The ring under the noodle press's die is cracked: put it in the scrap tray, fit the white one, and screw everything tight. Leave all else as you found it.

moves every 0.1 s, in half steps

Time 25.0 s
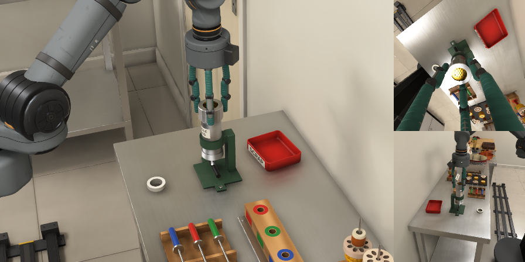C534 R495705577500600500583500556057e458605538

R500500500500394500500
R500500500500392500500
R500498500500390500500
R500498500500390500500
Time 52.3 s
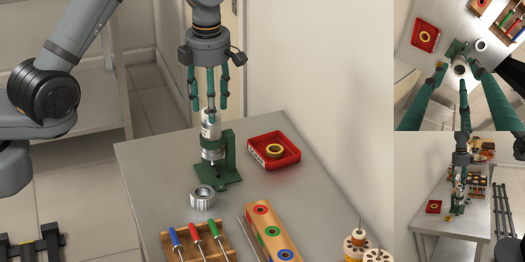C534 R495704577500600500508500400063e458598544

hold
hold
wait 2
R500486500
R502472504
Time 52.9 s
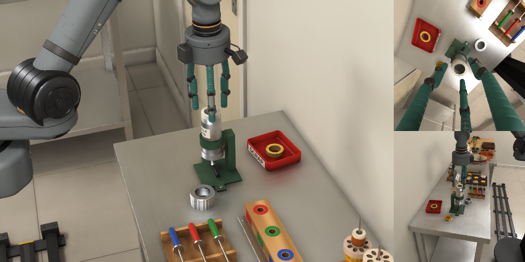C534 R495702577500600500507500400063e458597543

R502468520
R504472542500500500508
R508486569
R511502587
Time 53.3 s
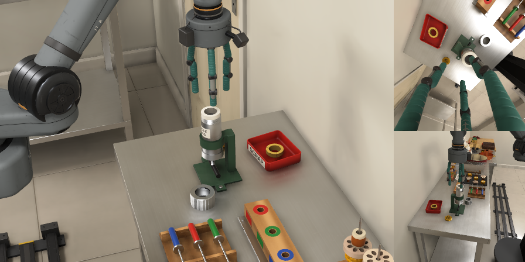C534 R496697588500600500507500400071e457598548

R512520593
R511536587
R510558570
R508578550
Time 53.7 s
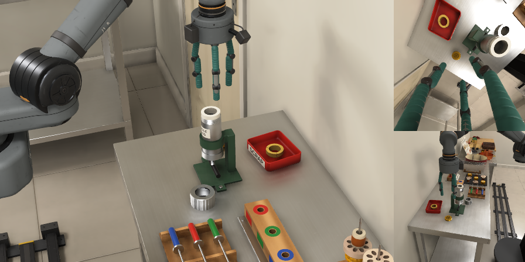C534 R498705604499600499507499400071e461610564

R506592528
R503596513
R502588501
R500580500
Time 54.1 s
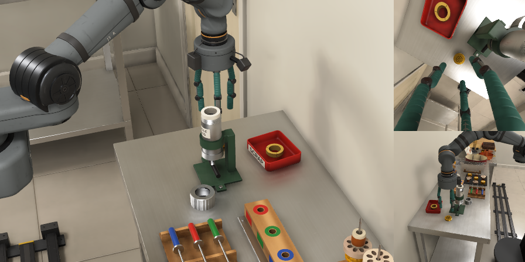C534 R499725608499600499507499400071e464622570

R501566498
R501554498
R501538498
R500524500
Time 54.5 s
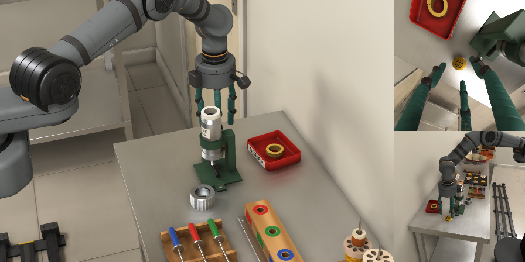C534 R499737608500600500507500400071e466630572

R500512500
hold
hold
hold
R500518500
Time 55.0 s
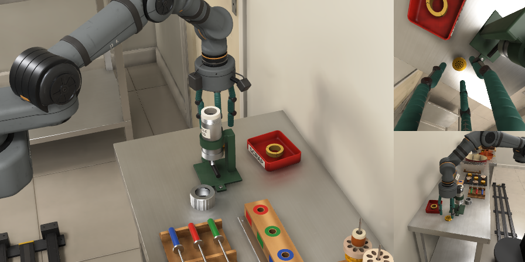C534 R499739608500600500507500400071e466631572

R500536500
R500540500
R500534500500500500466
R500520500
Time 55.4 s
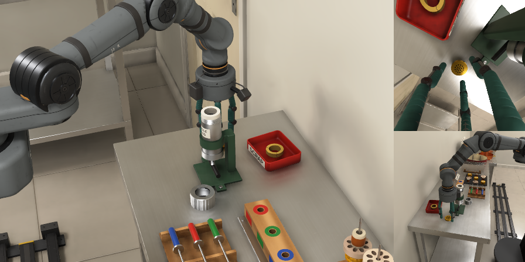C534 R499747608500600500507500400070e467637573

R502508501
R500502500
hold
hold
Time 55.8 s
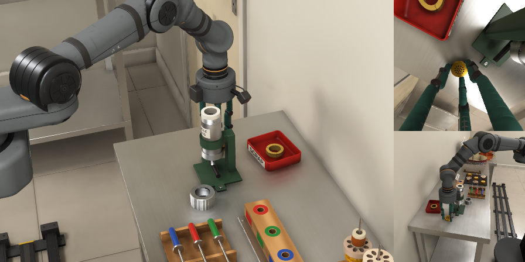C534 R499748608500600500507500400045e467637573

hold
R500480500
R500458500500500500491
R500430500500502500500
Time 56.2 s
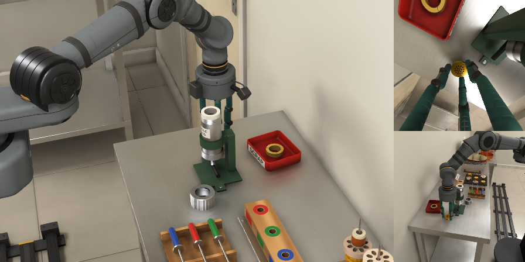C534 R499743608500600500507500400044e467634573

R498410499500506500500
R500398500500510500500
R498396499499512502500
R500392497499512502500
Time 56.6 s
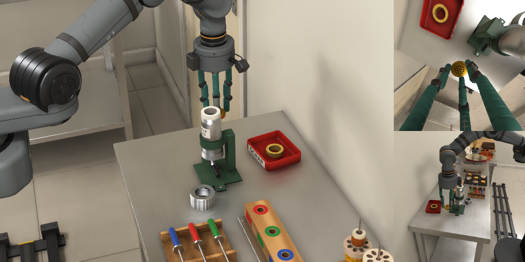C534 R499722608500600501501501400044e463619569

R499394494499514502500
R497398479499514502500
R495406459500514500500
R492428431500514500500
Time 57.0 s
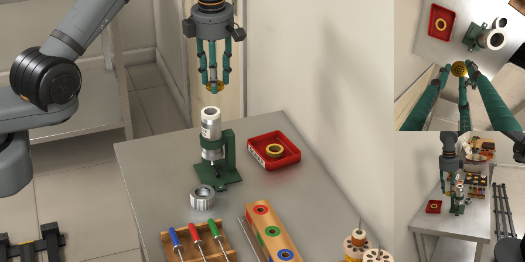C534 R498702605500600501492501400044e459606562

R490452409499514502500e487448425
R488474405499512502500
R489492410499512502500
R490510430499510502500
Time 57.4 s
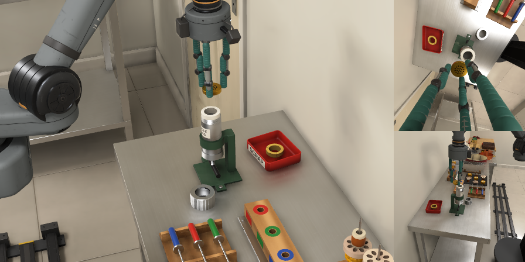C534 R496693583501600501481501402044e456595546

R494522454499508502500
R496526476
R499524492
R500514500
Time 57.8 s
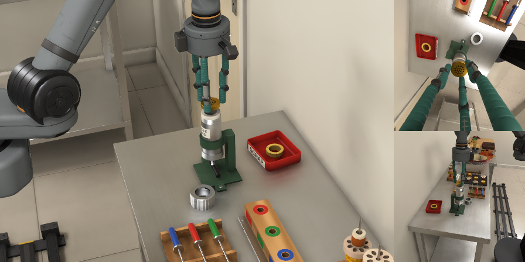C534 R495698577500600500477500403044e457595542

hold
hold
hold
R500500500
R500504500
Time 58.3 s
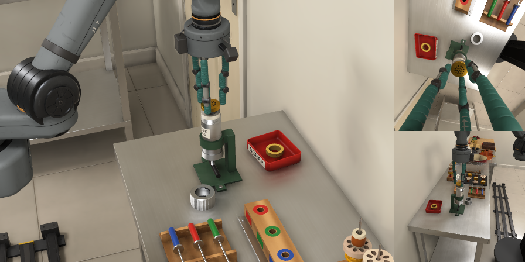C534 R495699577500600500477500403044e457595543

R501508498
R501508498
R500506500
R500506500
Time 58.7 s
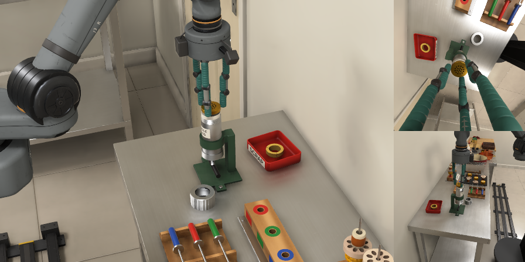C534 R495701577500600500477500403044e457596543

R500506500
hold
R500500500
hold
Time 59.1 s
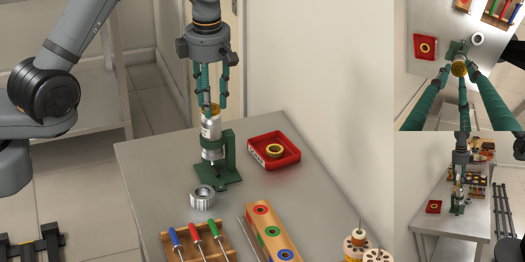C534 R495702577500600500477500403044e458596543

R500500500500500500518
hold
hold
hold
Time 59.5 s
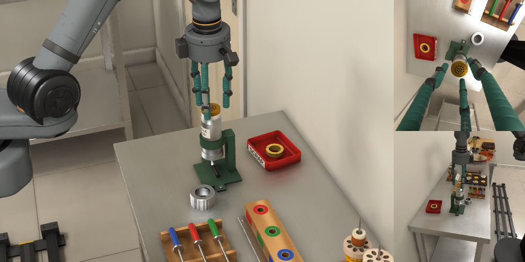C534 R495702577500600500477500403060e458596543

hold
hold
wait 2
R498486499
R498474496
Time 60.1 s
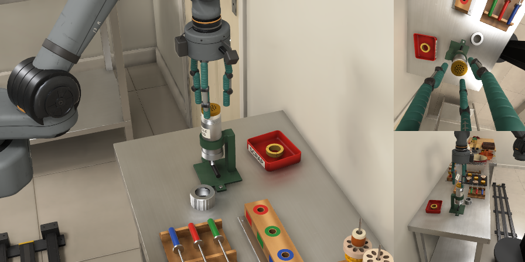C534 R495700577500600500477500403062e457596543

R495470478500504500500
R488474454499508502524
R480490427500512500500
R476512410500514500500
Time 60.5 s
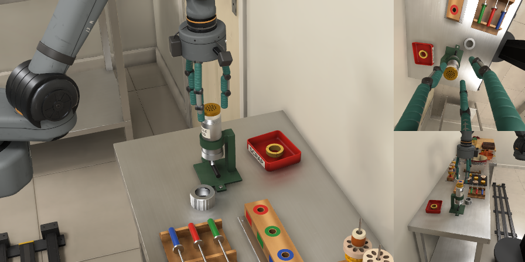C534 R492696564501600500471500404073e453590535

R477538411499514502500
R480564427499516502500
R488588454499516502500
R493600476500516500500
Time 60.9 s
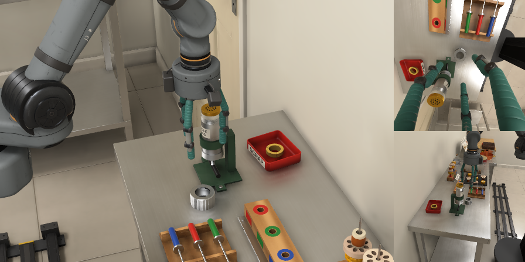C534 R489709551500600500461500408086e456592528

R498598490500516500500
R498590499500514500500
R500576500500512500500
R500562503501508498500
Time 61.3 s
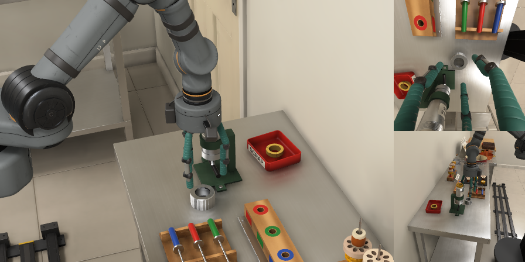C534 R488731550499600500450499413086e465603534

R502542501501504498500
R500528500
R500512500
hold
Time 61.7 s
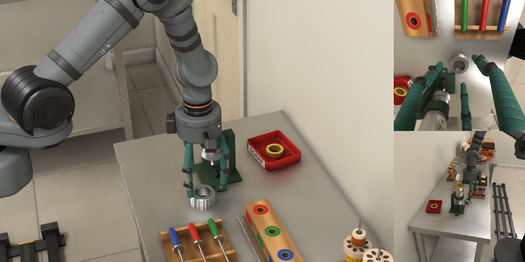C534 R488736550500600500449500414086e468608536

hold
R500500500
R500502500
R500514500
R502528501
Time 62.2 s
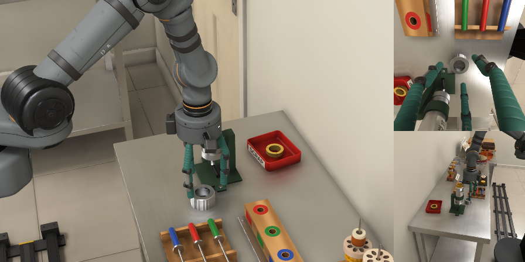C534 R488737550500600500449500414086e469609536

R502544501
R500550500
R500542500
R500528500500500500462
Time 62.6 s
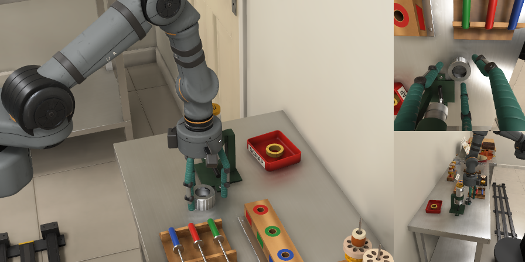C534 R488747550500600500449500414086e472617539

R500514500
R500506500
hold
hold
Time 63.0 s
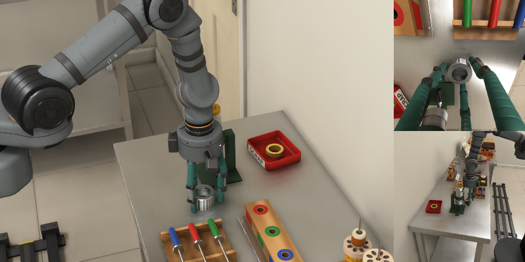C534 R488749550500600500449500414064e473619539

hold
hold
hold
hold
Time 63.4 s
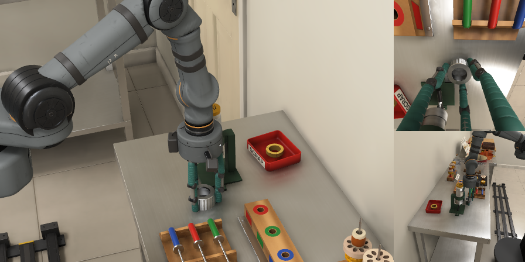C534 R488749550500600500449500414057e473619539

R500482500
R500460500
R498432499500494500500
R498412499500484500500
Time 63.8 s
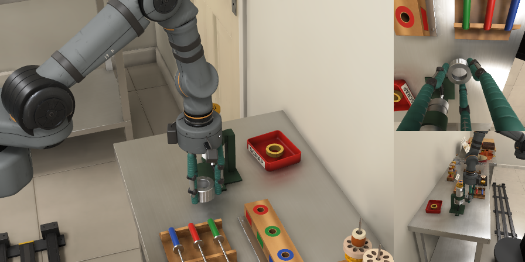C534 R488743550500600500450500414057e470612537

R500402500500476500500
R500398500499470502500
R500396500499466502500
R500396503499466502500
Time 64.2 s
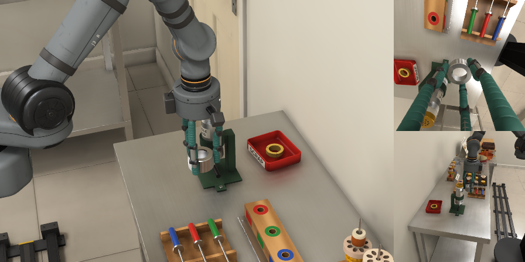C534 R488721550500600500468500405057e460596530

R503398513499466502500
R507404529500466500500
R515420554500466500500
R522438577499466502500
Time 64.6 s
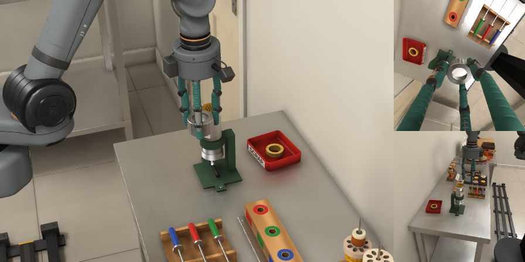C534 R490697556500600501496501400057e452588528

R524464587499466502500
R522486586500466500500
R516508568501472498500
R513522547501480498500
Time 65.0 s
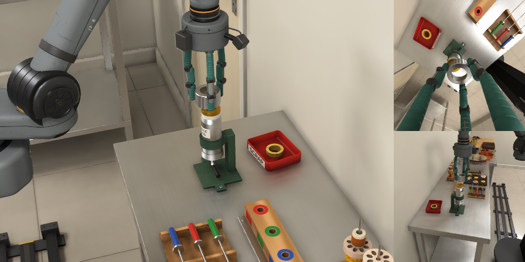C534 R494693572499600499518500402057e455592540

R507526524501490498500
R504522508
R502512501
hold
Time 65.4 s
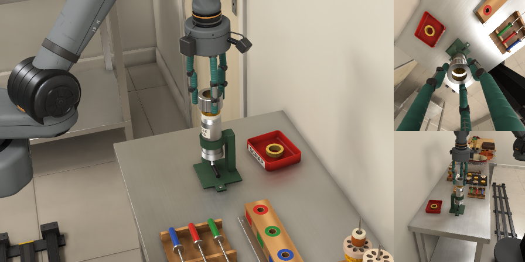C534 R495698577500600499525500403057e457595543

hold
R497500500
R497504500
R500508500
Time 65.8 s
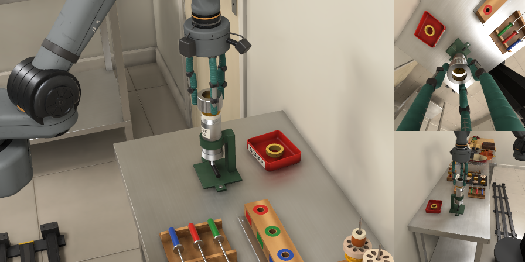C534 R495699577500600500525500403057e457595543

R500510500
R500512500
R500510500
R500510500
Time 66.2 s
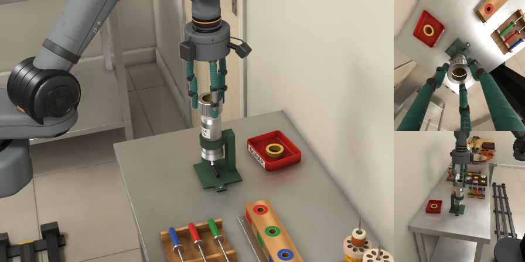C534 R495701577500600500525500403057e457596543

R500510500
R500510500
R500510500
R500510500
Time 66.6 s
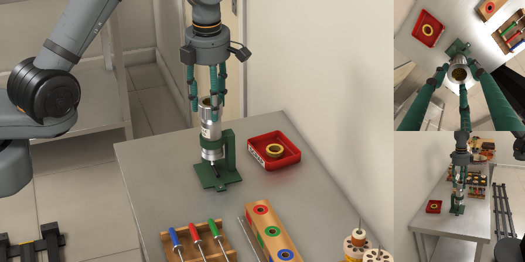C534 R495703577500600500525500403057e458597544

R500510500
R500508500
R500504500
R500498500
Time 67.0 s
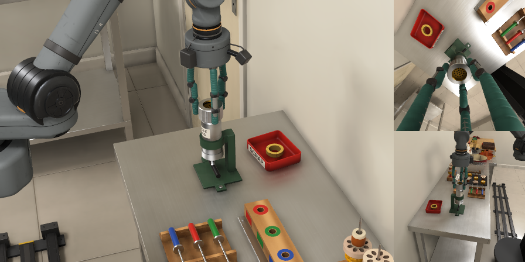C534 R495705577500600499525499403057e459598544

R500496500
hold
hold
hold
hold
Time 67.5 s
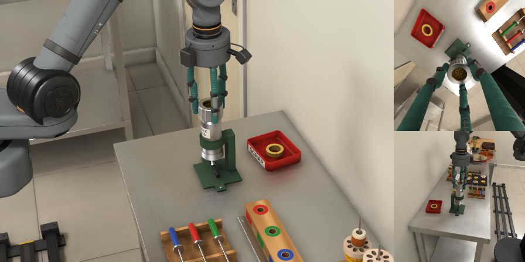C534 R495704577500600500525500403057e459598544

R500500500500502500500
R500502500500508500500
R499502502500526500500
R499500502500548500500
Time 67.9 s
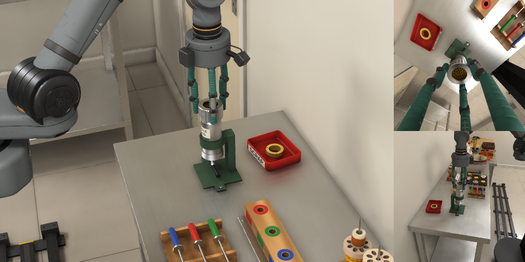C534 R495705577500600500511500401057e459598544

R500500500500574500500
R500500500500594500500
R500500500500602500500
R500500500500604500500
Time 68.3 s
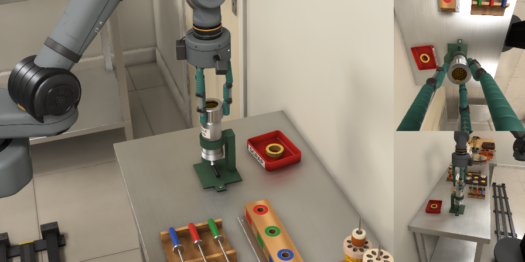C534 R495705577500600500443500418057e459597545

R499500502500604500500
R500500500500604500500
R500500500500606500500
R500500500498604499500
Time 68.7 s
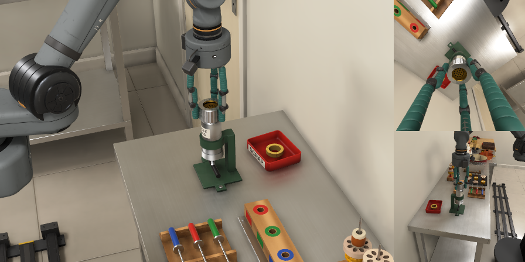C534 R495705577500600500403500474057e459596546

R500500500498604499500
R500500500498604499500
R500500500498606499500
R500500500498604499500
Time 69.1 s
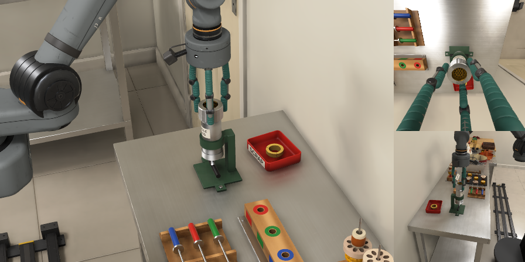C534 R495705577500600501420500560057e458595547

R500500500498606499500
R500500500498606499500
R500500500497604500500
R500500500497604500500
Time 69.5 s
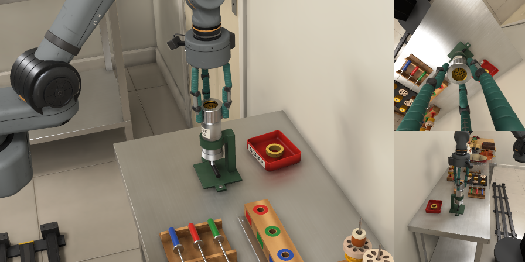C534 R495705577500600501478499598057e458595548

R500500500497606500500
R500500500497606500500
R500500500497604500500
R500500500497604500500
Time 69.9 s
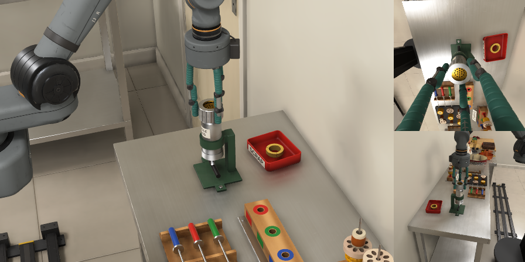C534 R495705577500600500555500583057e457594550

R500500500497606500500
R498500499497606500500
R497500500498604499500
R497498500500604500500
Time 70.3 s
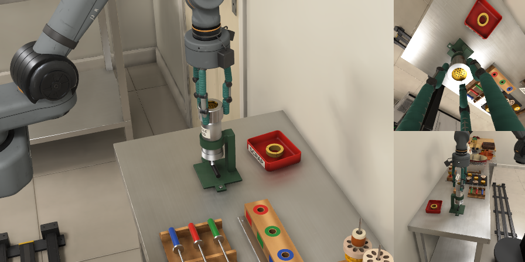C534 R495705577501600500600500508057e457593552

R497498500500606500500
R499498502500606500500
R499498502500604500500e502500501
R499498502500596500500
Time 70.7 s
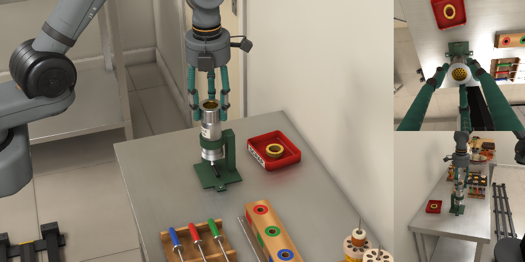C534 R495705577500600500575500434057e456593553

R499498502500562500500
hold
hold
hold
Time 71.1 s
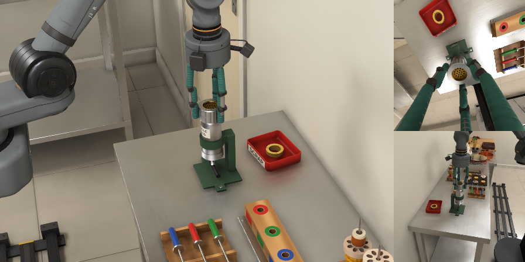C534 R495705577500600500562500422057e456593553

R499498502500500500511
R499498502500492500500
R500498500500452500500
R501498498502412501500
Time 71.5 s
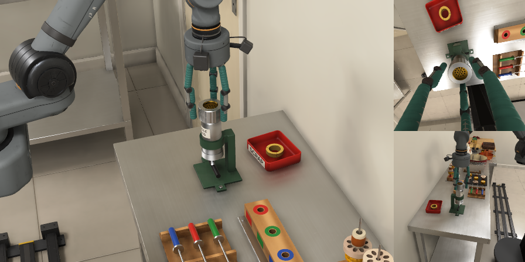C534 R495705577500600500580500440068e456593553

R501500498502394501500
R501500498500392500500
R500500500500392500500
R499500502500390500500
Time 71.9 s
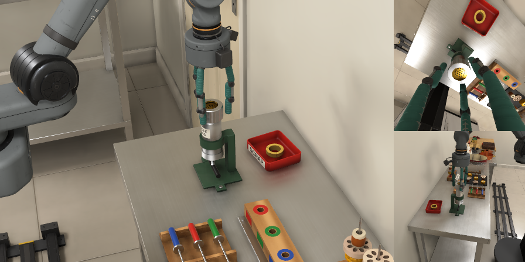C534 R495705577500600500598500518068e457594551

R498500499500392500500
R500500497500392500500
R500500500502392501500
R500500500502392501500
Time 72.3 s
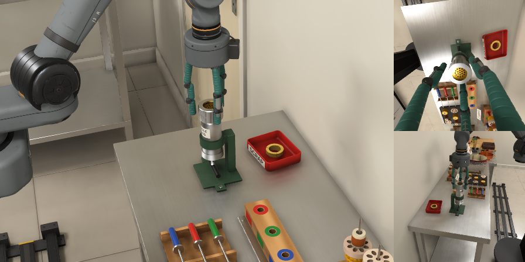C534 R495705577500600500552500585068e457594550

R500500500500392500500
R500500500500392500500
R500500500500392500500
R501500498500392500500
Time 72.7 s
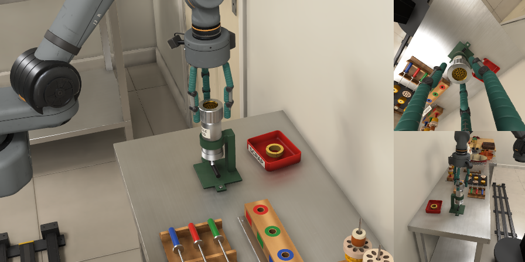C534 R495705577500600500472500596068e458594548

R500500500500392500500
R500500500499392502500
R502500501499390502500
R500500500500392500500
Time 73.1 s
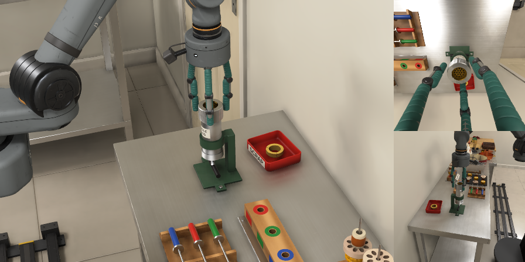C534 R495705577500600500410500544068e458595547

R500500500502392501500
R500500500502392501500
R500500500500392500500
R500500500500400500480
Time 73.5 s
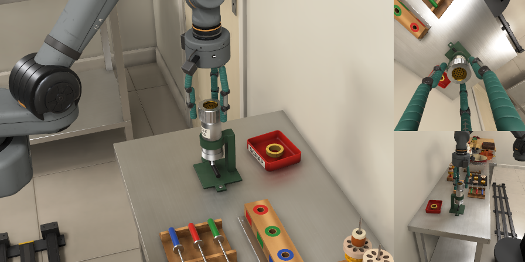C534 R495705577500600500407500464068e458596546

R500500500500434500500
R500500500500484500500
R500500500500542500500
R499500502500588500500
